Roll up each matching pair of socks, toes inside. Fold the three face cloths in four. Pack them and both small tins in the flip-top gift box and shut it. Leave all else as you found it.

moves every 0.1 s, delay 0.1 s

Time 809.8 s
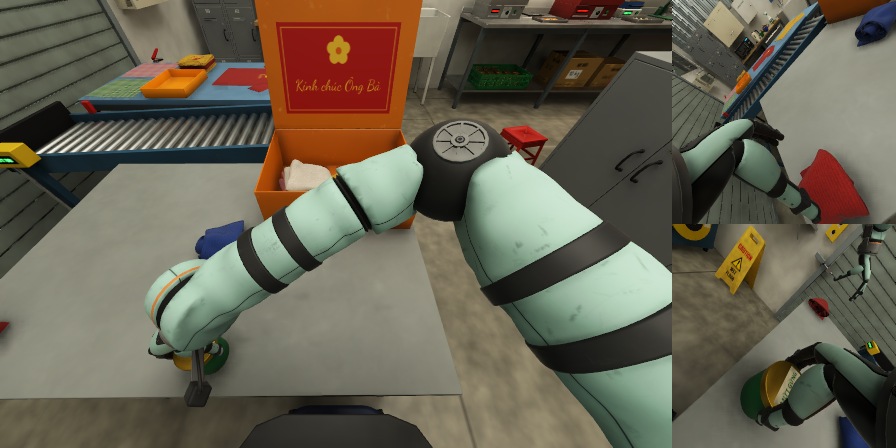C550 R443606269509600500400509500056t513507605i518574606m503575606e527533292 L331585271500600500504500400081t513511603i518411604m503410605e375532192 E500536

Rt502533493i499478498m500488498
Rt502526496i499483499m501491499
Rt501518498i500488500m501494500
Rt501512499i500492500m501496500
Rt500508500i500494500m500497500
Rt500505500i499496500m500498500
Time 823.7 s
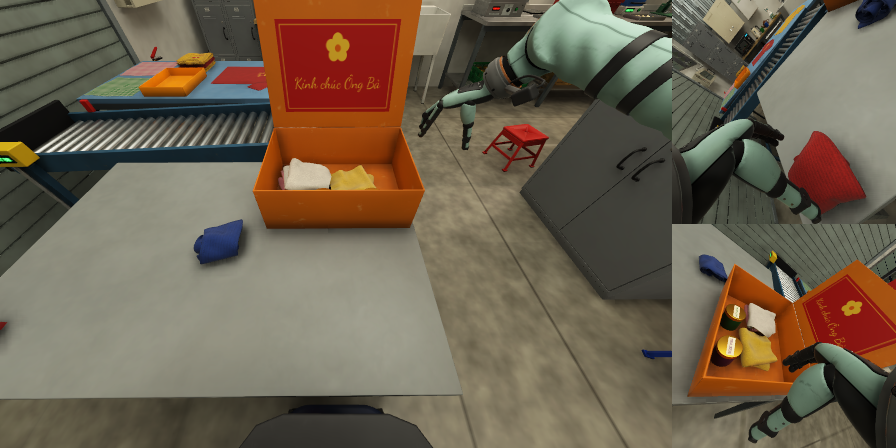C550 R557564362501600499421501561081t513492604i518586605m503587606e603531283 L326595269500600500506500400081t513511603i518411604m503410605e374535193 E500536

R538497503500509500500 L501501499
R531498502500507500500 L501501499
R523498501501506500500
R513498500 L500499499
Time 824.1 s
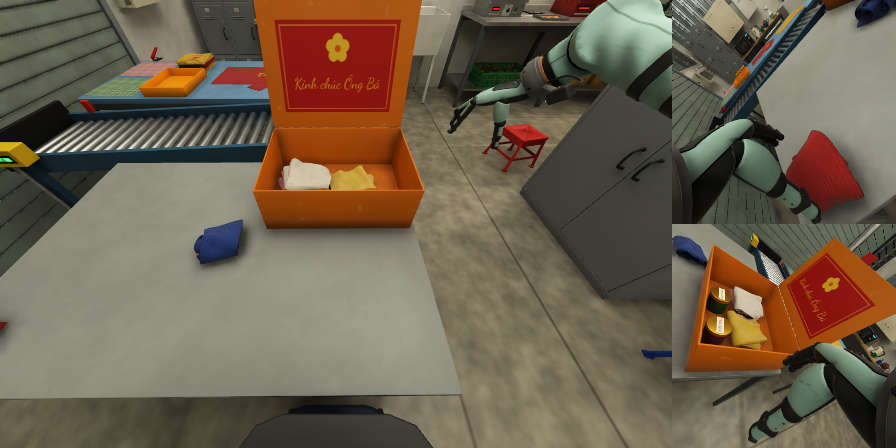C550 R574564364500600500431500573081t513492604i518586605m503587606e608531278 L326596269500600500506500400081t513511603i518411604m503410605e373536193 E500536

R504499499500501500500
hold
hold
R501498498 L500503499
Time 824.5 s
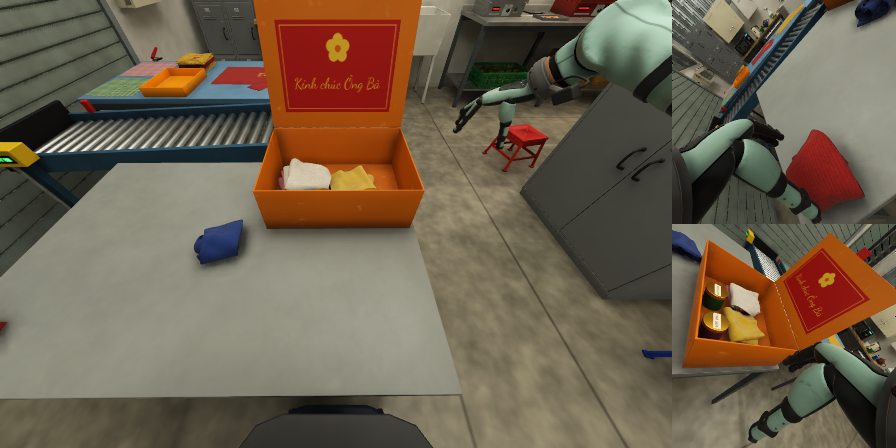C550 R576564364500600500433500574081t513492604i518586605m503587606e609531278 L326597269500600500506500400081t513511603i518411604m503410605e373536193 E500536

L499507499
L499511499
L499512499
L499513499
